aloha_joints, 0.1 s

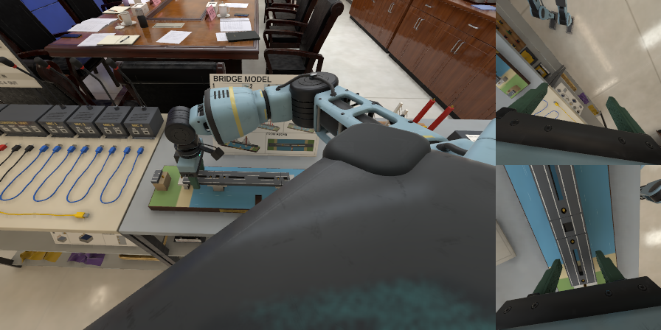R joints 95 29 -95 88 80 -79 10, 510 -144 883, 0 0 -100, -76 65 0, 64. L joints 127 65 -81 121 -68 109 -119, 358 303 1181, 0 0 -100, 0 100 0, 110. Torso joints 476. Base. Head -38 51. Camera 125 -47 1391, 50 -39 -78, -61 -79 0
[2.218, 1.128, -1.406, 2.110, -1.178, 1.899, -2.080, 1.00, 1.662, 0.515, -1.651, 1.536, 1.400, -1.387, 0.175, 0.58, 0.476, 0.000, 0.000, 0.000, -0.661, 0.891]

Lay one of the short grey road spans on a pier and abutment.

[2.219, 1.128, -1.406, 2.110, -1.178, 1.898, -2.080, 1.00, 1.668, 0.518, -1.646, 1.542, 1.406, -1.395, 0.176, 0.58, 0.476, 0.000, 0.000, 0.000, -0.661, 0.891]
